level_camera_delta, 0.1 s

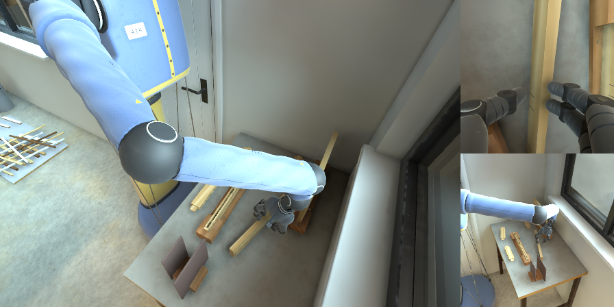R 157 871 471, -21 95 23, -68 -31 66, 30, tips 0 -28 176, 15 24 177, -15 24 177. Base. Camera 929, 1 72 69, 100 -2 0

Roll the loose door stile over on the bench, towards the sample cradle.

R504482495500500500526t500488501i500516501m500517501 B500500500
